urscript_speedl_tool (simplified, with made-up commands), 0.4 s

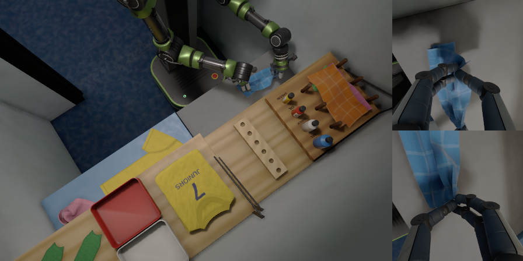R 250 1319 472, 33 91 -26, 36 -37 -85, 0, tips 0 -9 141, 12 4 143, -12 -5 144. L 418 1320 556, 8 99 -7, 29 -9 -95, 0, tips 0 3 142, 12 -7 145, -12 -9 144. Base. Camera 1376, 0 98 19, 100 0 0

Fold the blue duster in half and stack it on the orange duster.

right: speedl(in_tool([0.018, 0.041, -0.073, -0.23, 0.13, 0.06]), a=5)
right: rq_move(255)
right: set_thumb([0.000, 0.000, 0.000])
right: set_index([0.000, 0.000, 0.000])
right: set_middle([0.000, 0.000, 0.000])
left: speedl(in_tool([0.012, 0.001, -0.084, -0.14, 0.08, -0.06]), a=5)
left: rq_move(255)
left: set_thumb([0.000, -0.003, 0.001])
left: set_index([0.000, 0.003, 0.001])
left: set_middle([0.000, 0.002, -0.001])
set_base([0.000, 0.000, 0.000])
